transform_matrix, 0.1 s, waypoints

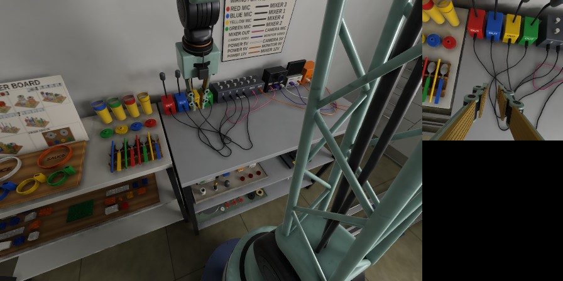R 621 14 194, 21 -1 -98, -2 -100 0, 25. Base. Head -22 47. Camera 54 180 607, 63 -25 -74, -37 -93 0
matrix: 0.977 -0.016 0.211 0.621 -0.014 -1.000 -0.008 0.014 0.211 0.005 -0.978 0.194; gripper: 0.025
base: 0.000 0.000 0.000
head: -0.382 0.828

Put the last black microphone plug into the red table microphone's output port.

done
